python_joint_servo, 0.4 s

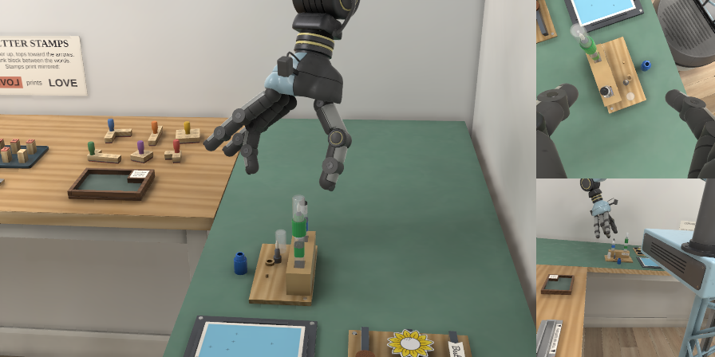R joints -7 50 25 88 -34 78 -101, 676 179 159, -28 -42 -86, -83 56 0, 106, tips 0 -70 176, 30 124 157, 0 60 178, -30 124 157. Torso joints 530. Camera 572 -835 630, 7 90 -43, 100 -9 -3
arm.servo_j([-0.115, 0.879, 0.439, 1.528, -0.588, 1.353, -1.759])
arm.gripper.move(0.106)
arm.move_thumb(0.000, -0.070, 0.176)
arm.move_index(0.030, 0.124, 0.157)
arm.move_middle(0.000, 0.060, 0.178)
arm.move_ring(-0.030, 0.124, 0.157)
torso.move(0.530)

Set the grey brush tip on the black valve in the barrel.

arm.servo_j([-0.016, 0.772, 0.476, 1.711, -0.510, 1.085, -1.651])
arm.gripper.move(0.076)
arm.move_thumb(0.000, -0.056, 0.176)
arm.move_middle(0.000, 0.041, 0.178)
